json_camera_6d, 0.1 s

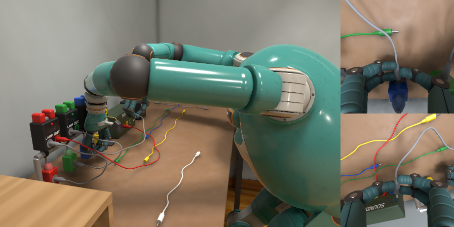R -127 13 1004, -14 92 36, -53 23 -81, 3, tips 0 -11 129, 12 8 130, -12 9 131. L -244 132 885, -9 94 32, -36 27 -89, 3, tips 0 11 130, 12 -9 130, -12 -9 132. Base. Camera 414, 0 -96 -29
{"right": {"position": [-0.127, 0.013, 1.004], "rotation": [0.834, 0.307, -0.459, -0.534, 0.233, -0.813], "gripper": 0.003, "thumb": [0.000, -0.011, 0.129], "index": [0.012, 0.008, 0.130], "middle": [-0.012, 0.009, 0.131]}, "left": {"position": [-0.244, 0.132, 0.885], "rotation": [0.929, 0.198, -0.312, -0.357, 0.268, -0.895], "gripper": 0.003, "thumb": [0.000, 0.011, 0.130], "index": [0.012, -0.009, 0.130], "middle": [-0.012, -0.009, 0.132]}, "base": [0.000, 0.000, 0.000]}

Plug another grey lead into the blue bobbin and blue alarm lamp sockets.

{"right": {"position": [-0.128, 0.013, 1.004], "rotation": [0.834, 0.306, -0.460, -0.534, 0.233, -0.813], "gripper": 0.000, "thumb": [0.000, 0.004, 0.119], "index": [0.012, -0.003, 0.123], "middle": [-0.012, -0.004, 0.123]}, "left": {"position": [-0.245, 0.132, 0.885], "rotation": [0.929, 0.196, -0.313, -0.357, 0.268, -0.895], "gripper": 0.000, "thumb": [0.000, 0.005, 0.123], "index": [0.012, -0.007, 0.127], "middle": [-0.012, -0.005, 0.126]}, "base": [0.000, 0.000, 0.000]}
